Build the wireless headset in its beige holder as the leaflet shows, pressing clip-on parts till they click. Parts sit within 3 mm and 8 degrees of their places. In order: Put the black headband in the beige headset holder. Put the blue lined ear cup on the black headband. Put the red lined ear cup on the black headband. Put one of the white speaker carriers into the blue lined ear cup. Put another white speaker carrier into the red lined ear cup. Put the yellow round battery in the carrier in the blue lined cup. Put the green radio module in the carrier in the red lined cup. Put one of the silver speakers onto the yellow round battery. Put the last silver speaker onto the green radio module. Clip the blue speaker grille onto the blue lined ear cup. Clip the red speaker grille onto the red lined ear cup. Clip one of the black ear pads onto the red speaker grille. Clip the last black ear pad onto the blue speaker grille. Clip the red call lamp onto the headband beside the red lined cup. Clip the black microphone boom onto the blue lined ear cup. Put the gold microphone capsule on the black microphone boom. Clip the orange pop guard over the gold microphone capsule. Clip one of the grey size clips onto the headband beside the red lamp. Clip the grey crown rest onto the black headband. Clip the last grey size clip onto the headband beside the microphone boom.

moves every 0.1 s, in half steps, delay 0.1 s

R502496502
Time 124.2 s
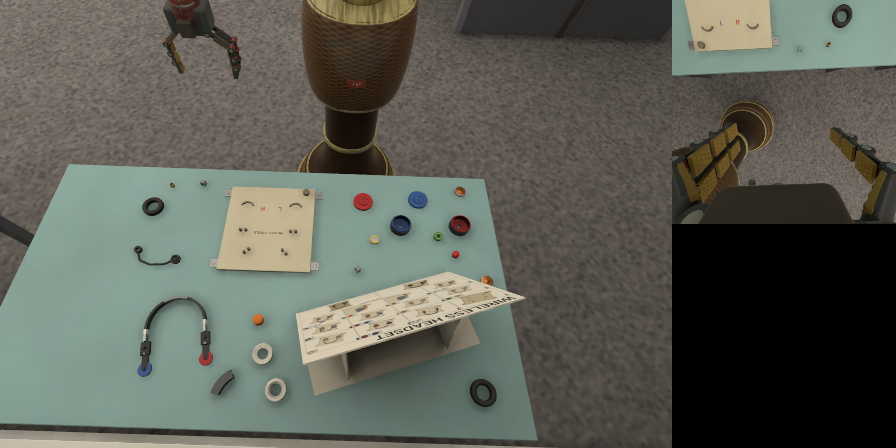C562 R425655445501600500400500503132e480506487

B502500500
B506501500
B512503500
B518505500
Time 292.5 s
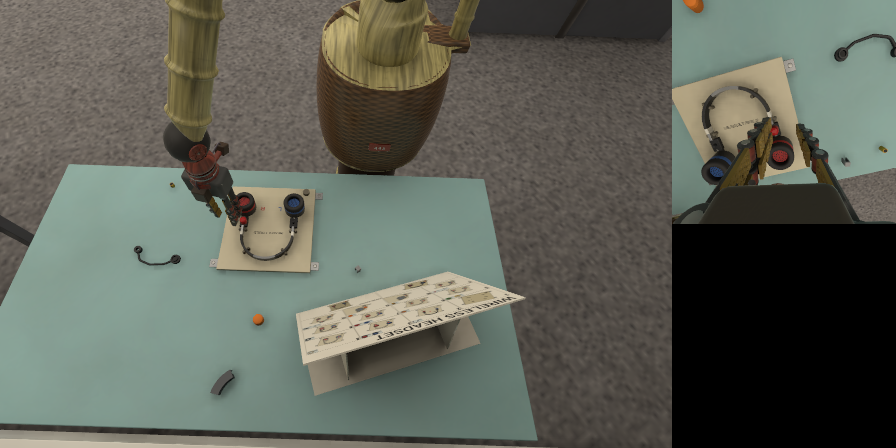C562 R435695362501600500404501527039e476536399

R415492448500534502500
R418494452498536502500
R420494452498536502500
R418502450498534500500
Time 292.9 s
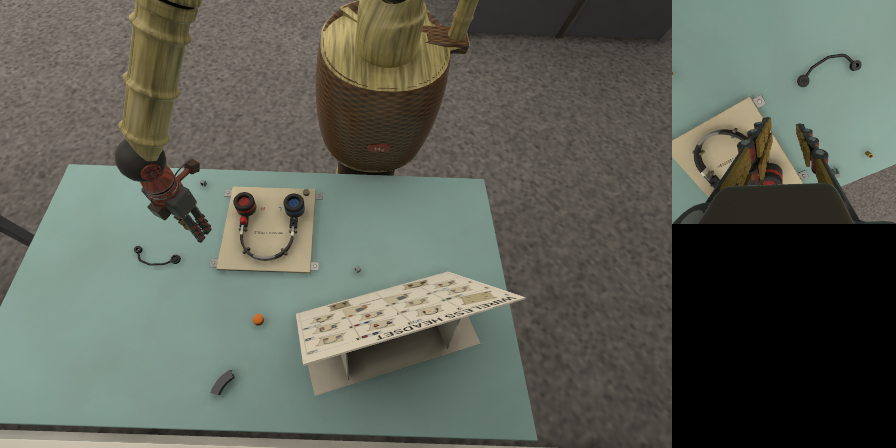C562 R417695351501600501413500549039e470544396

R420512452500532502500
R436530463500526502500
R457542473498520502500
R482550489498512502500
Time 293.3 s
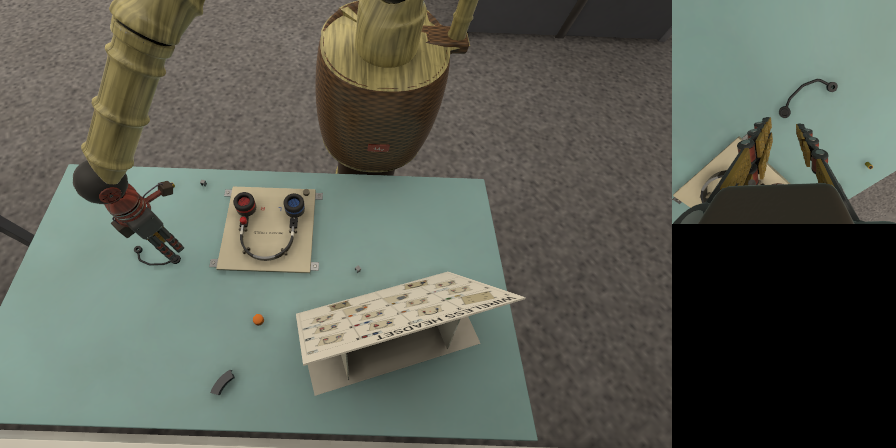C562 R402700341502600501425500566039e462558392

R496548499498506502500
R505532503
hold
hold
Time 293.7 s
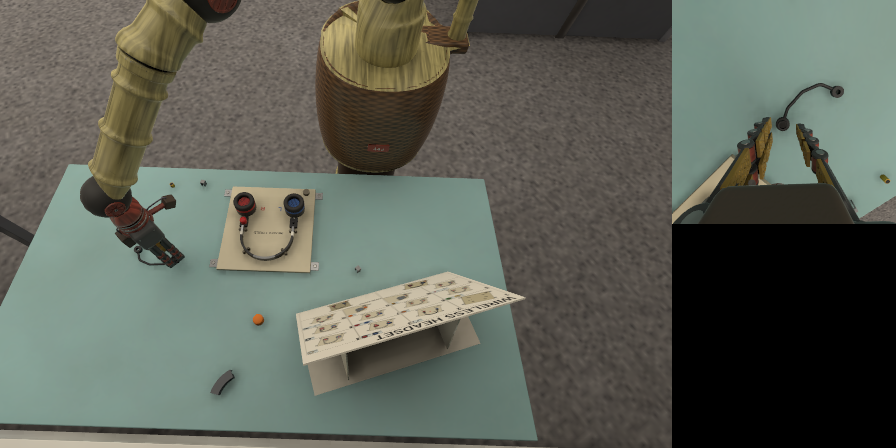C562 R400709340501600501428500570039e459567390

hold
hold
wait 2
R502494502
hold
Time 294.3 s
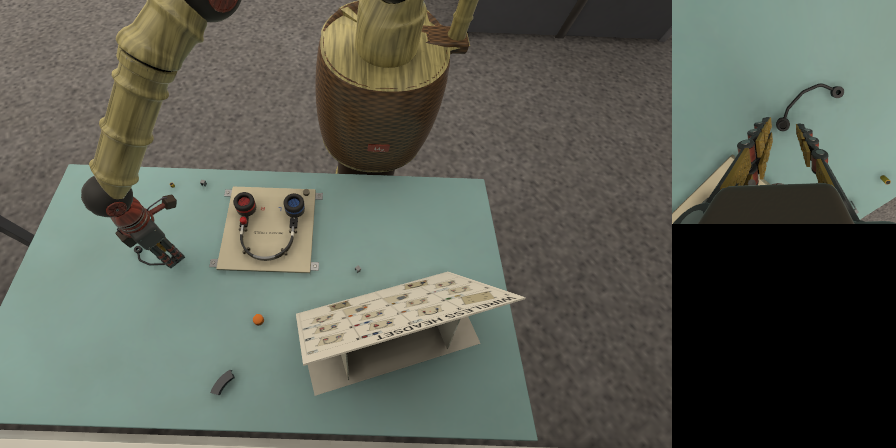C562 R401709340501600501428500569039e459567390

hold
hold
R502512500
R502528500
R504536499
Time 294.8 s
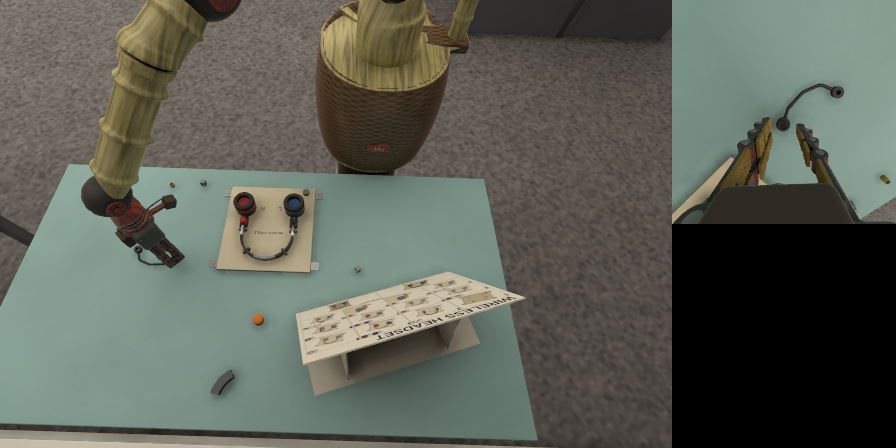C562 R400709340501600501428500569039e459567390

R502526500
R502512502
hold
hold
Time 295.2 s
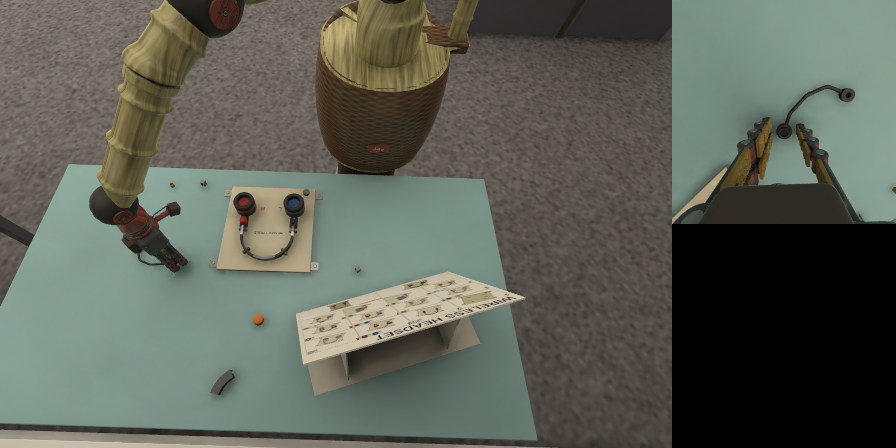C562 R401715340501600501428500569039e459572389

R503498504500500500461
hold
hold
hold
hold
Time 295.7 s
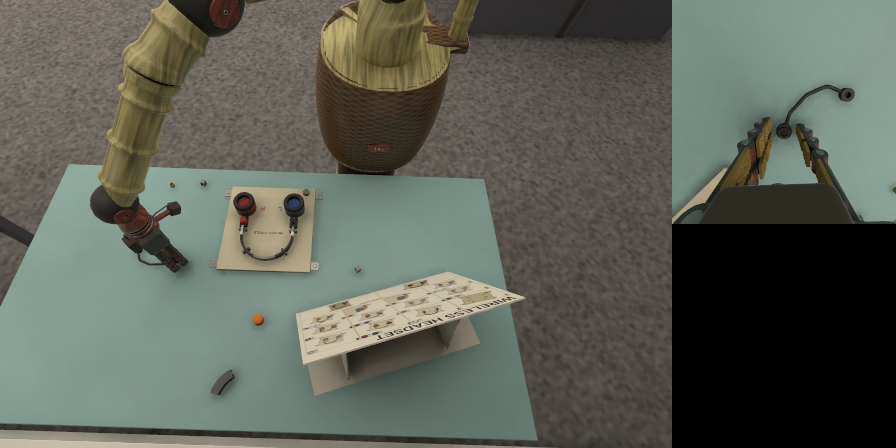C562 R401715340501600500428500569037e459572389

hold
R502498502
hold
R502494502
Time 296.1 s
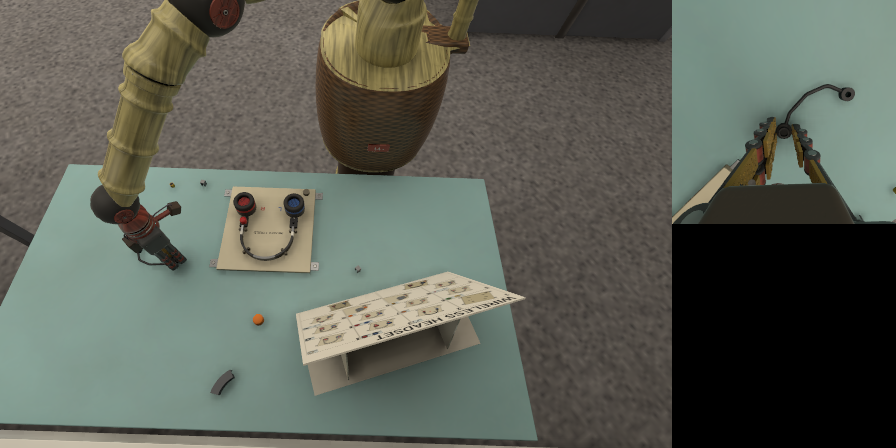C562 R401715340501600500428500569024e459572389

R502474502
R502448502
R502422502500496500500
R509414506500492500500
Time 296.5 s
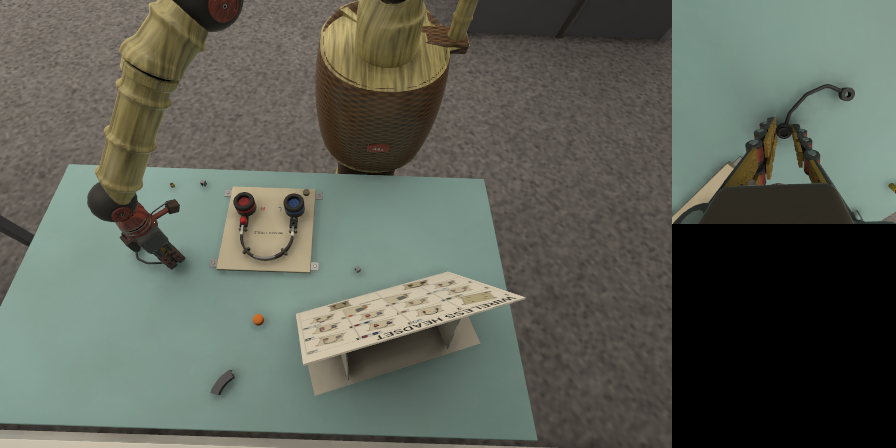C562 R401711340500600500428500569024e459569389

R528422517500482500500
R549440532500474500500
R569464542502466500500
R578480547502462498500
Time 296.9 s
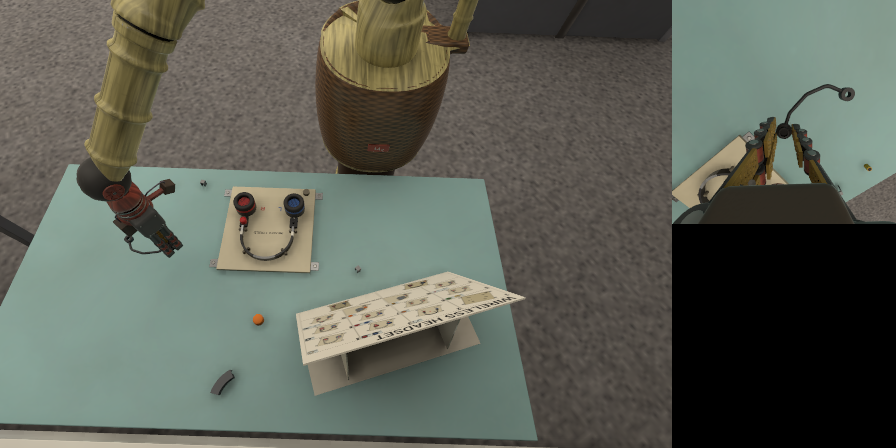C562 R405697343500600500420500561024e464554393

R578492549502462498500
R574496547500462498500
R571498544500460500500
R569496542502460500500
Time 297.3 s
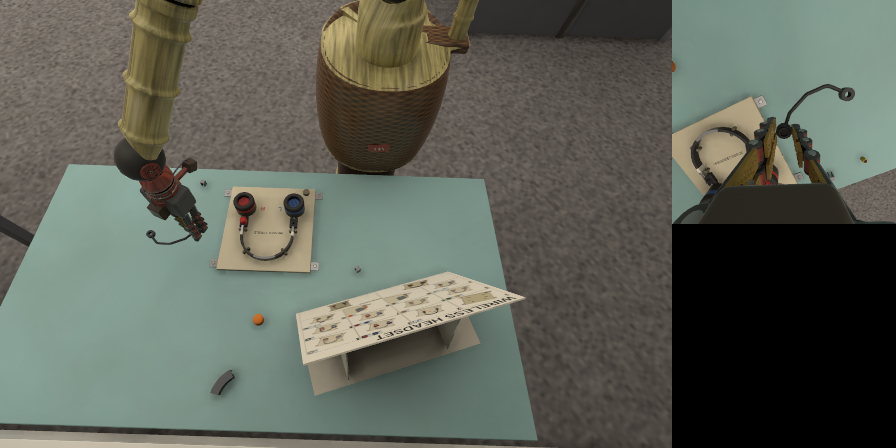C562 R421694352500600500407500537024e471543396

R566496541502460500500
R566496541502460498500
R567498543502460498500
R564498541500462500500
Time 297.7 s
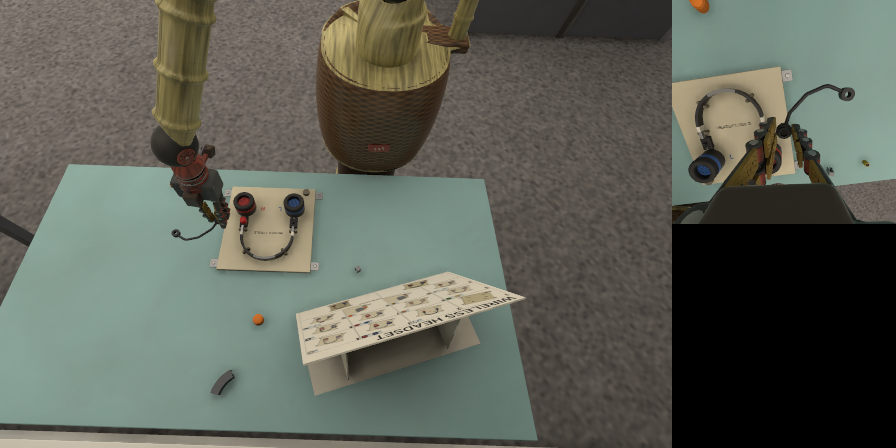C562 R434694361500600500400500509024e476536399

R566498541500462500500
R566496541500460500500
R566496541500460500500
R569498542502460498500
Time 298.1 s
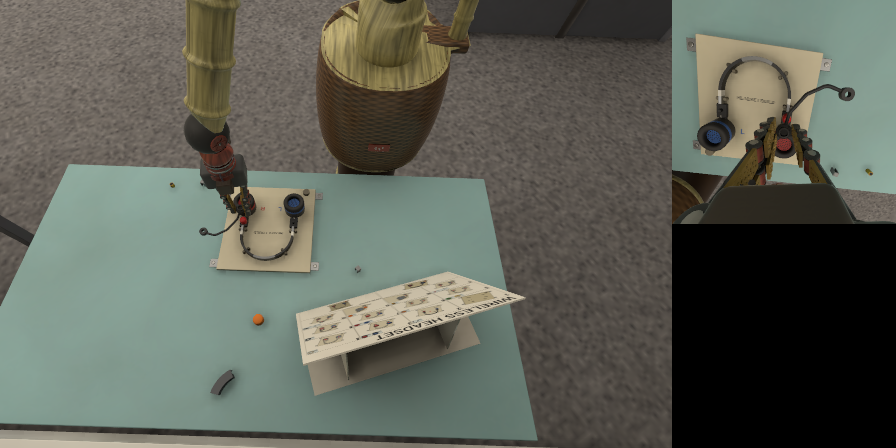C562 R447694369500600500402500481024e482531402

R571498544502462498500
R573498546502462500500
R578498549500460500500
R585498552500460498500
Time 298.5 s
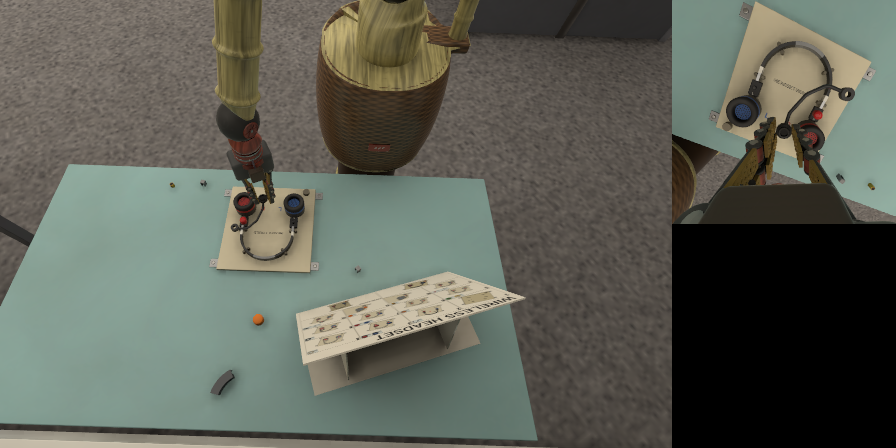C562 R461694377500600501411500455024e488527404

R592500556500464498500
R594504558502468500500
R580512548500480500500
R557518536500492500500
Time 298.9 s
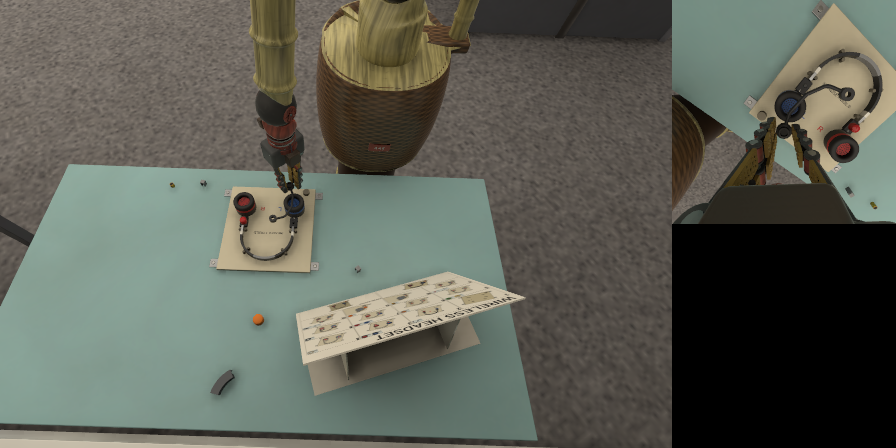C562 R479695388500600501426501433024e495523406

R530518521
R510510508
R502502502
hold
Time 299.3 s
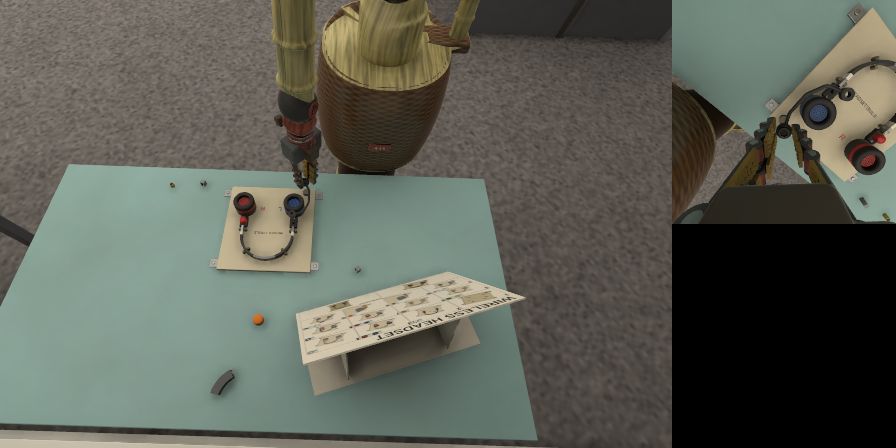C562 R487699393500600501428500430024e497526405

hold
hold
R503512504
R502528502
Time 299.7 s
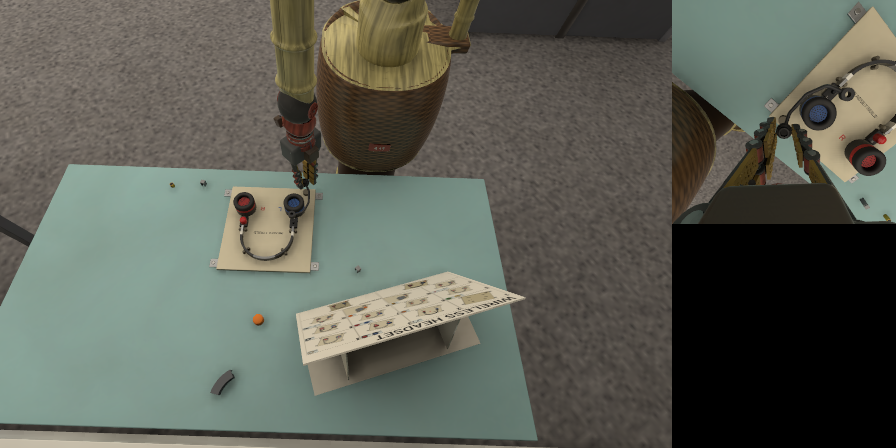C562 R487699393500600501428501431024e497526405

R502536502
R500530500
R500520502
R503512504
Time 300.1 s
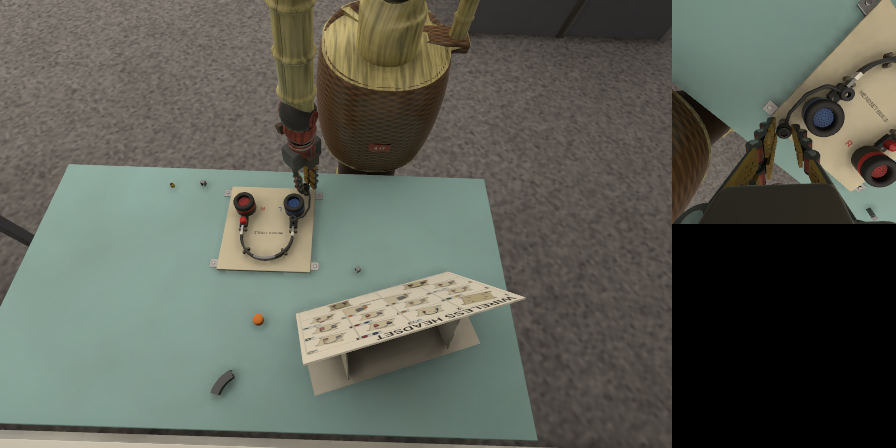C562 R487705393500600501428501431024e496532403

R502506502498498500500
R502504502
R500502500
hold
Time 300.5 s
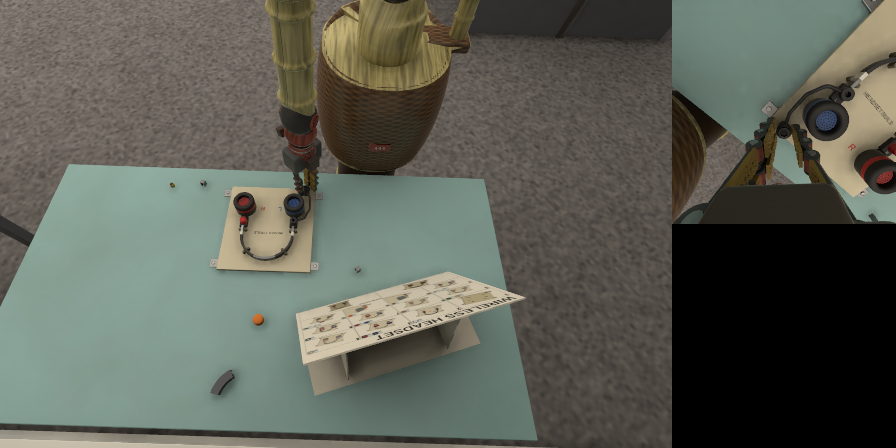C562 R487708393500600501429500430024e495535403

R502498502500502500500
R503498504
hold
R501500504
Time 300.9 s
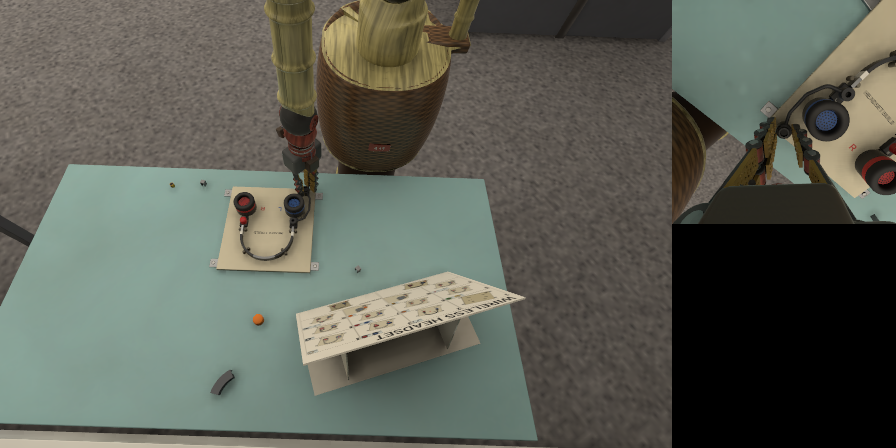C562 R487708393500600501428500431024e495535403

hold
R502500500
R502502500
hold
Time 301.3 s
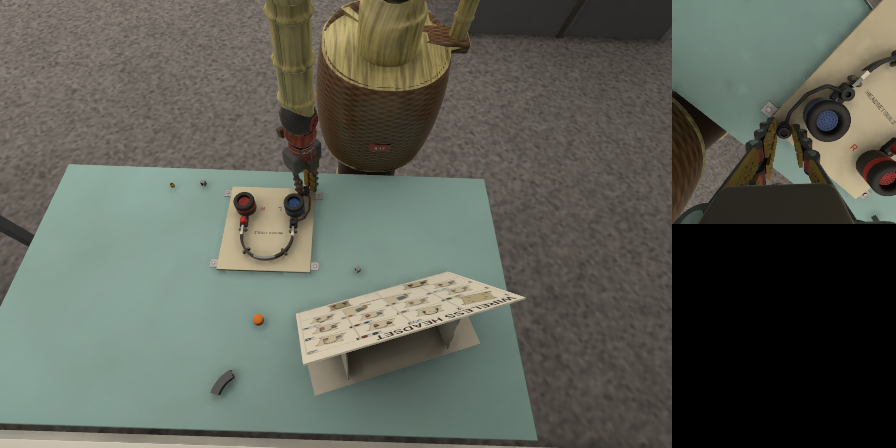C562 R487709393500600500428500431024e494536402

hold
R500498502
hold
hold
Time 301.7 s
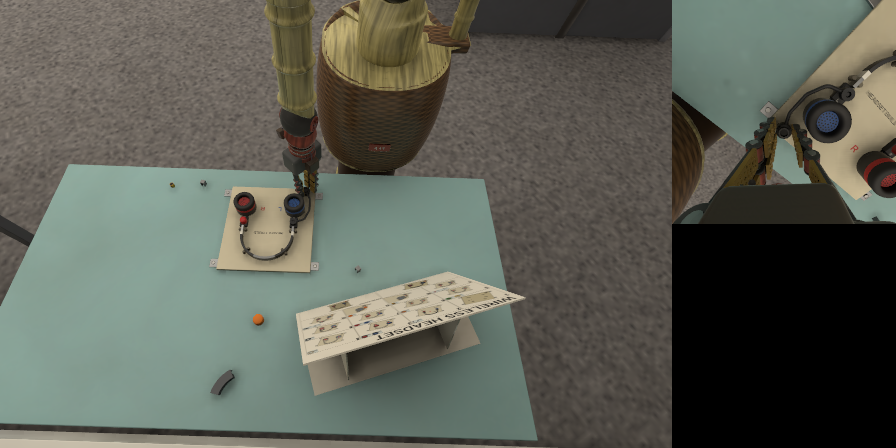C562 R487710393500600500428500431024e494536402

R502498502500500500510
hold
hold
hold
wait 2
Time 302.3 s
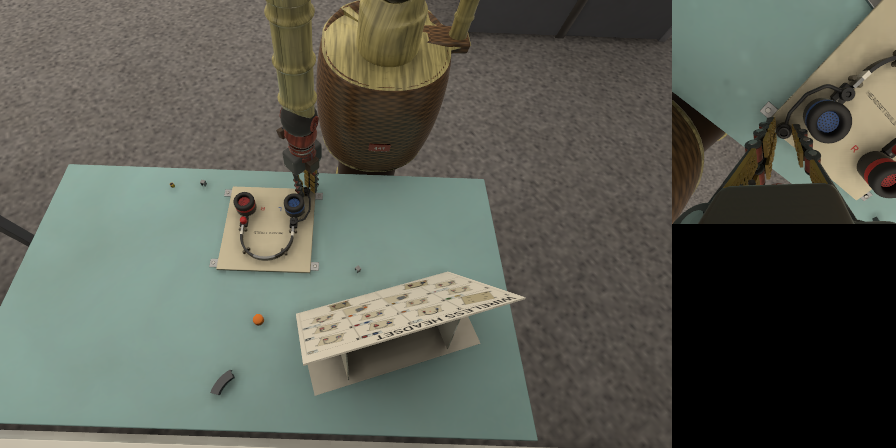C562 R487710393500600500428500431028e494536402

hold
hold
R500490502
R500456502
R502424498500502500466
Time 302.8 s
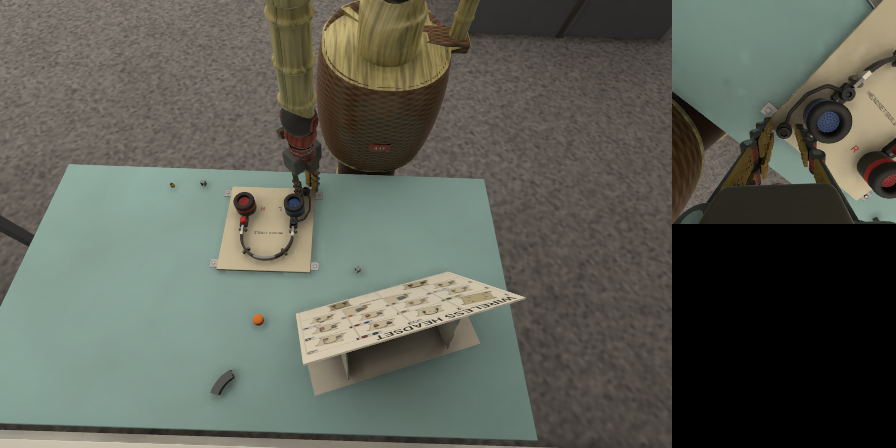C562 R487710393500600500428500431034e494536402

R497432482500514500500
R494464465500528500500
R489488453502536500500
R489494453500540500500
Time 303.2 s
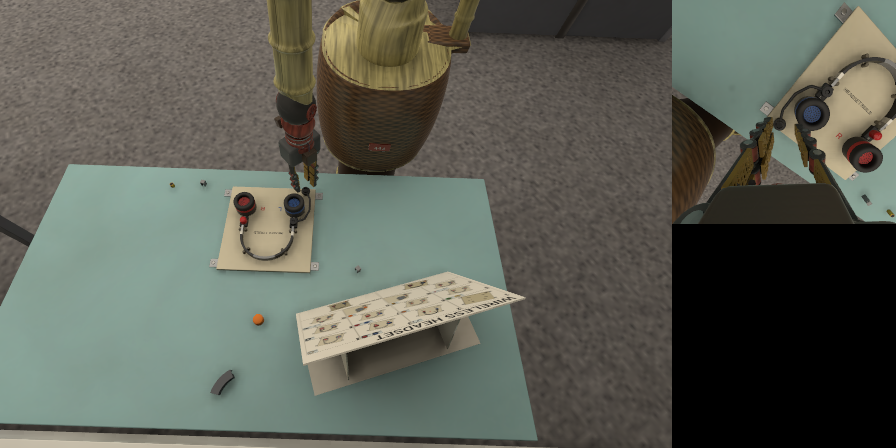C562 R486698390500600500422500438033e496525402

R490496459500540500500
R491496463498540500500
R491496463498538500500
R491496463500540500500
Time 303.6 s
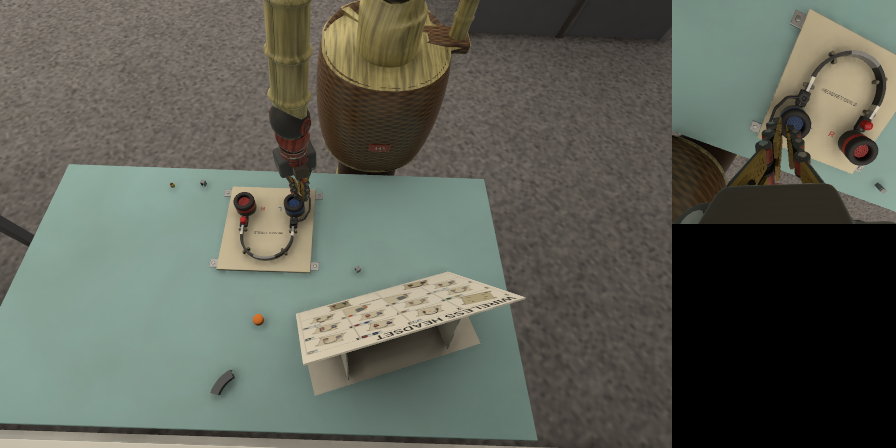C562 R484698380500600501407500462001e497526399

R491496461500540500500
R490496459498538500500
R490496459498538500500
R490498459500538498500
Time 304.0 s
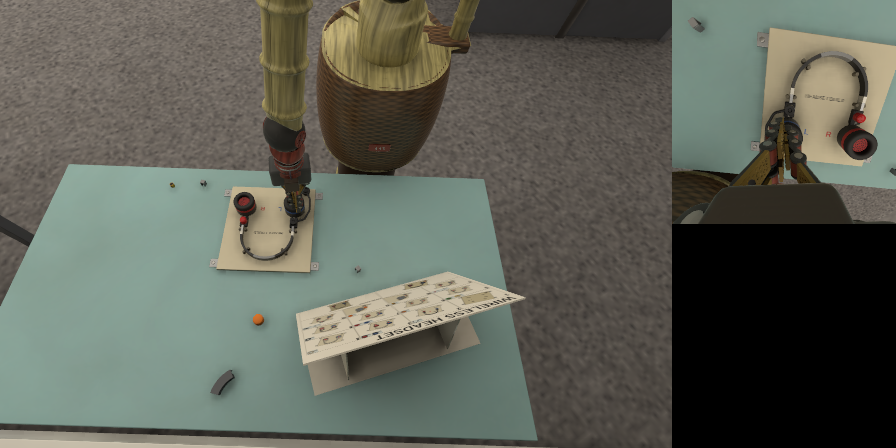C562 R481698372500600501401500489000e498528396

R488502455498538500500
R490508459498532500500
R495504474498520500500
hold
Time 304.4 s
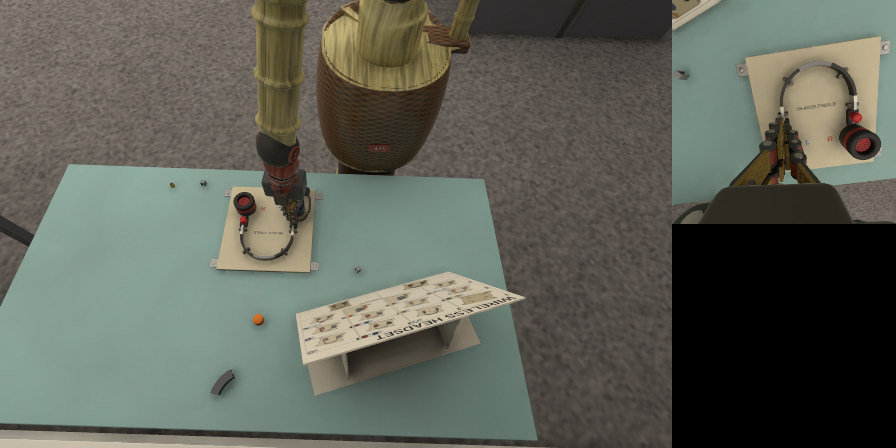C562 R479699363500600501401500515000e498530392

hold
hold
R500498502500500500500
hold
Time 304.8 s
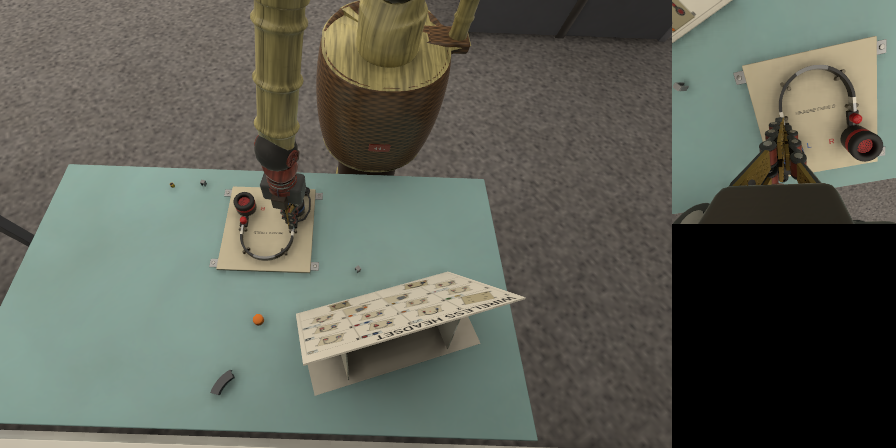C562 R479699362500600500402500519000e497531392

R501504508
R506512521
R507526527
R503540516
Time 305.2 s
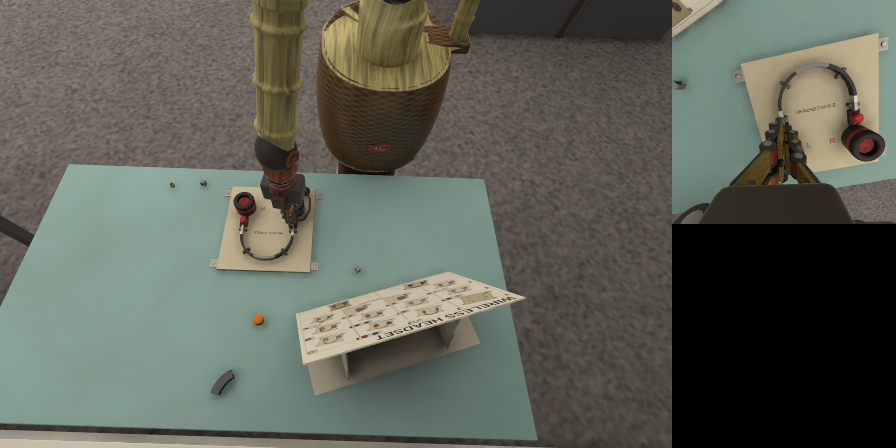C562 R479701363500600501402500519000e497532391

R501542506
R502532500
R502516500
R505512503
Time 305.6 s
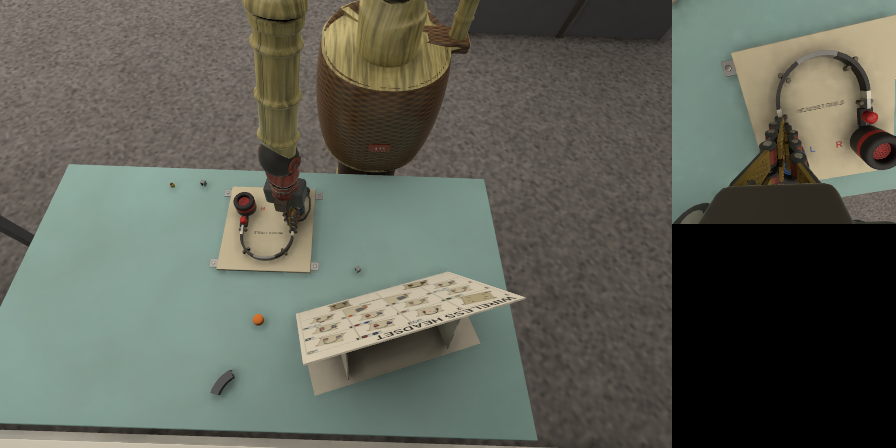C562 R479708365500600501402500519000e494538389

R503514504
hold
hold
R503476504
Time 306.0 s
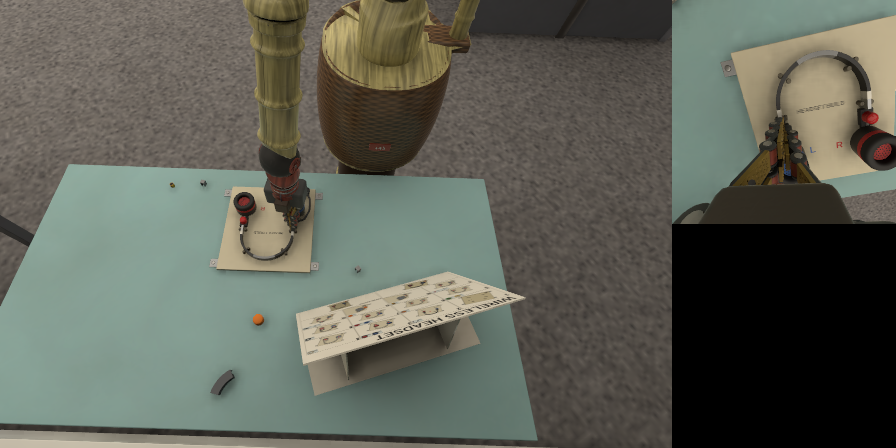C562 R479708365500600501402500519000e494538388

R501438504500500500518
R483424509
R465440521500498500500
R435464532500492500500
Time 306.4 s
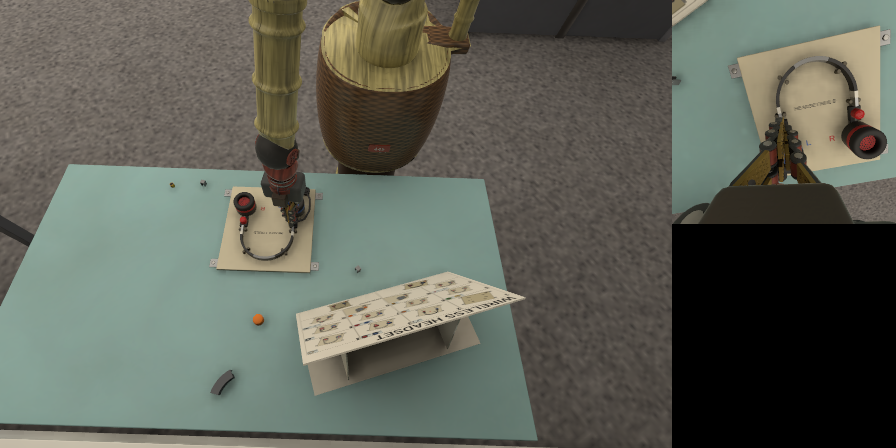C562 R478700365500600501402500519000e496531393

R408478533500486500500
R397490539502482500500
R396494541500480500500
R398496543500478502500
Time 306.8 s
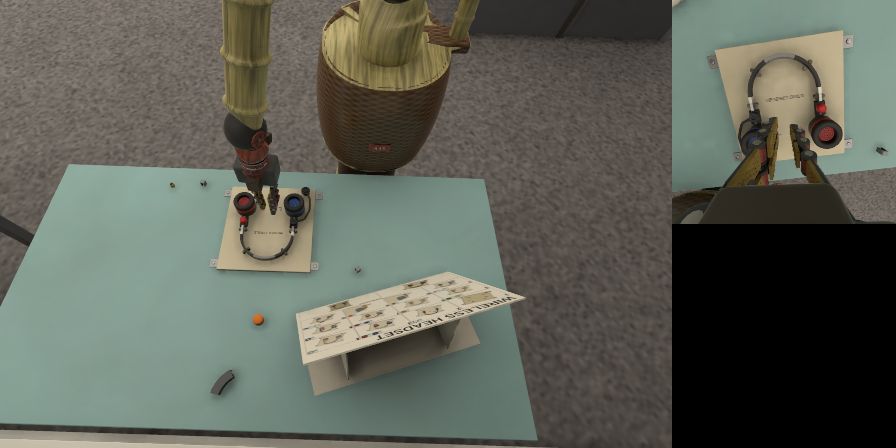C562 R461695372501600500401501510023e487529401

R400496545500476502500
R400496543500474502500
R398496541500474502500
R398496541500474502500
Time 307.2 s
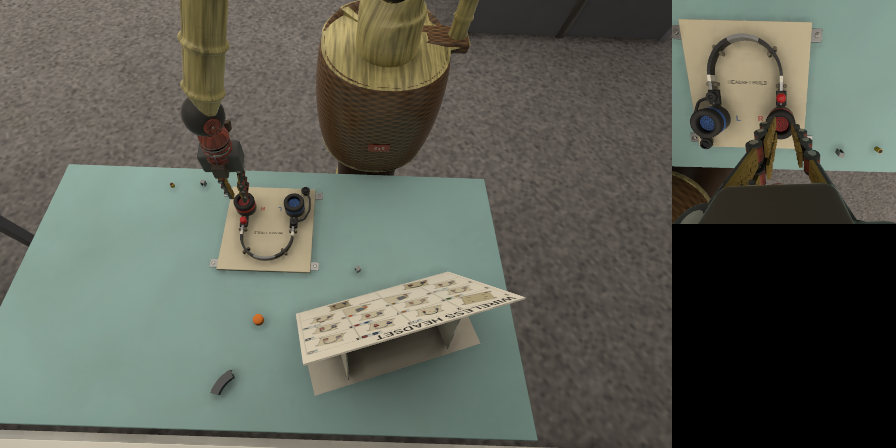C562 R440695380501600500400501494024e476531408

R398496541502474502500
R398494541500474502500
R398496541500474502500
R398496543500474502500
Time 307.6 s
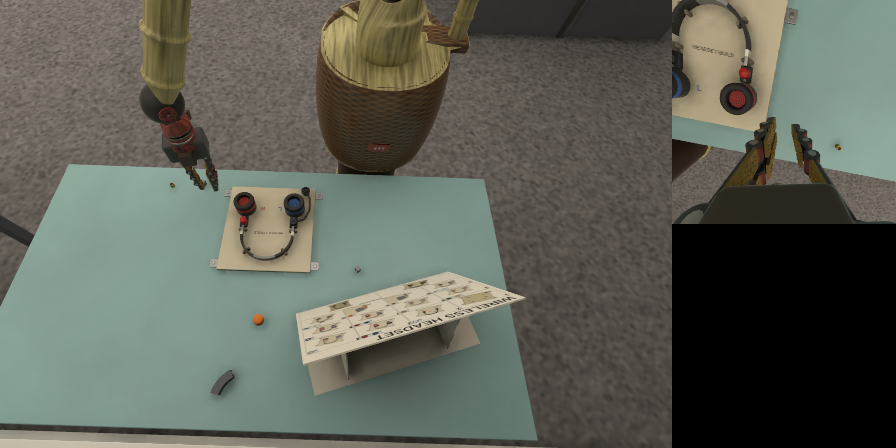C562 R419695388502600500403502475024e466536415

R400498543500476502500
R400502541501478504500
R406510540500482502500
R423524532500486502500
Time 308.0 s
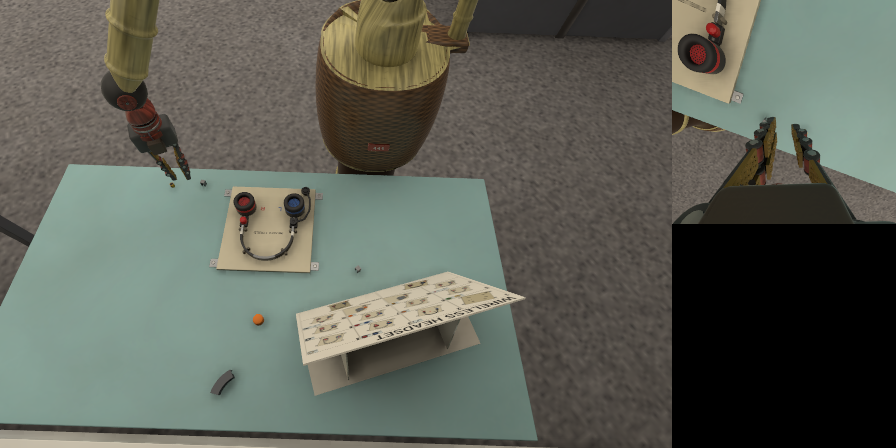C562 R398696396501600500409501459024e456542421

R445540522500490502500
R474552513
R493552505
R504534501
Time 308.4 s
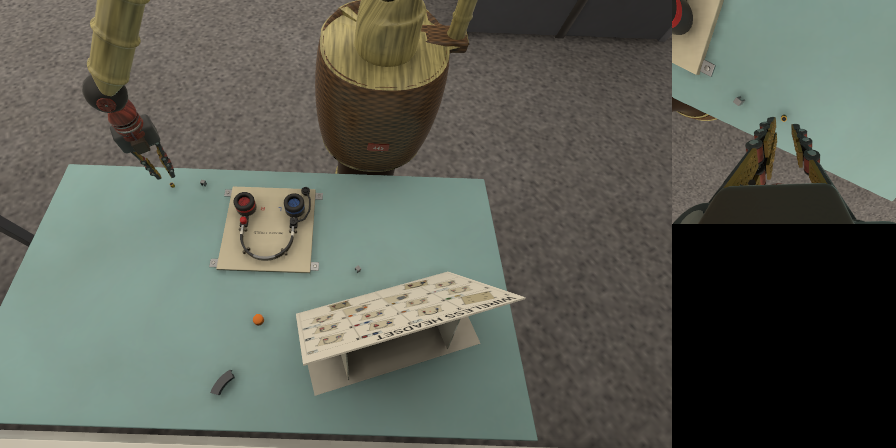C562 R385704400502600500412502452024e448553424

hold
hold
hold
R505510495
